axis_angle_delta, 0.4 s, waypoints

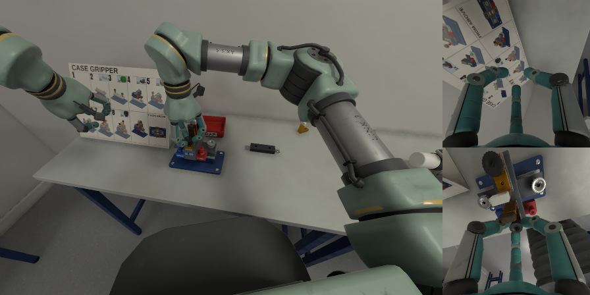R 473 35 159, 0 0 -100, -91 -41 0, 19, tips 0 -18 146, 15 9 146, -16 8 146. L 546 295 219, 55 7 -83, -84 12 -54, 32, tips 0 24 147, 21 -12 147, -21 -12 147. Base. Camera 106 -10 494, 68 -10 -72, -15 -99 0

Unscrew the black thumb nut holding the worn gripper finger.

right position: 0.0 0.0 0.0; rotation: 0.00 0.00 1.00 42.5; gripper: 0.5; thumb: 0.0 0.4 -0.2; index: -0.7 -0.5 -0.3; middle: 0.6 -0.2 -0.2
left position: 0.0 0.0 0.0; gripper: 3.2; thumb: 0.0 0.0 0.0; index: 0.0 0.0 0.0; middle: 0.0 0.0 0.0
base: 0.0 0.0 0.0
